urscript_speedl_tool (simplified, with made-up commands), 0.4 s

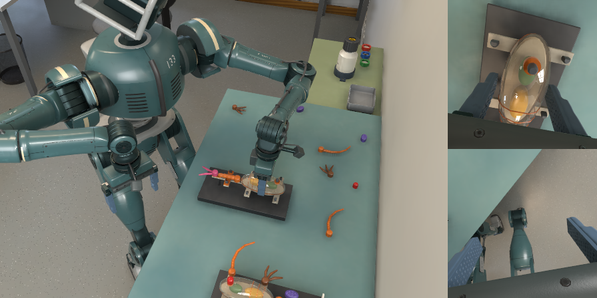R -226 847 673, -1 100 0, -79 -1 -61, 110. L 123 938 799, -1 100 -1, -28 -1 -96, 62. Base. Camera 1014, 0 71 71, 100 -1 0

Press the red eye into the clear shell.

right: speedl(in_tool([0.000, 0.000, 0.000, 0.00, 0.00, 0.00]), a=5)
right: rq_move(0)
left: speedl(in_tool([-0.002, -0.002, -0.040, 0.04, -0.01, 0.00]), a=5)
left: rq_move(111)
set_base([0.000, 0.000, 0.000])
